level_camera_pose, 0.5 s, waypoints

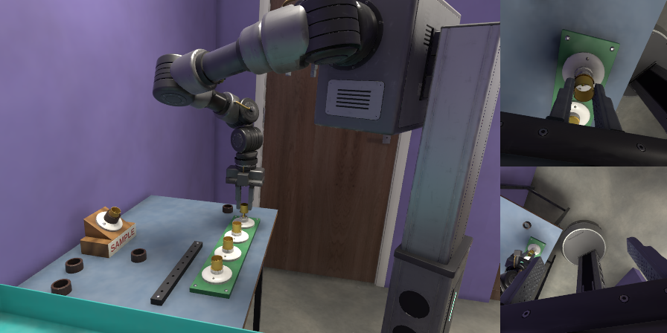R 188 -31 1231, 0 100 0, 84 0 53, 110. L -2 377 927, 0 100 0, 98 0 -19, 25. Camera 453, 1 26 97, 100 -4 0
R547492558500600500584500553110 L500594482500600500598500481025

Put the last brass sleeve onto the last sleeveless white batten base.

L500596482500600500598500481000
